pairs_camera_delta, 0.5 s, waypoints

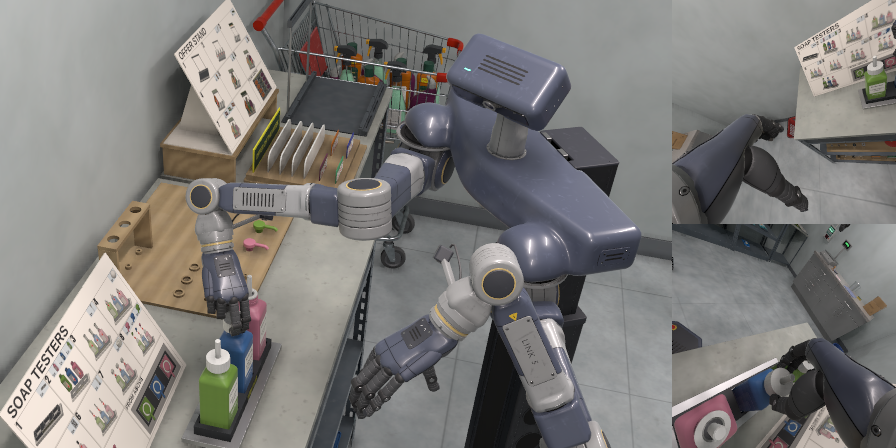R -191 179 1633, -7 82 57, 36 56 -75, 34, tips 15 21 124, 24 71 125, 6 70 125, -10 42 56, -22 42 51. L 85 240 1251, -6 82 57, 95 -12 27, 96, tips 15 12 123, 21 -106 124, 4 -106 125, -13 -107 122, -28 -104 102. Base. Camera 1286, 6 -82 -57

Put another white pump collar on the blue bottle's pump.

R: position x=+0 y=+1 z=+2 rotation rx=-3.6 ry=+46.8 rz=+32.6 grip=-15 thumb thumb_x=+2 thumb_y=+17 thumb_z=-4 index index_x=-1 index_y=-9 index_z=-2 middle middle_x=+0 middle_y=-6 middle_z=-2 ring ring_x=+0 ring_y=+0 ring_z=+0 little little_x=+1 little_y=-1 little_z=+1 | L: position x=+0 y=+0 z=+0 rotation rx=-0.1 ry=+0.0 rz=+0.0 | base forward=+0 left=+0 turn_left=+0.0
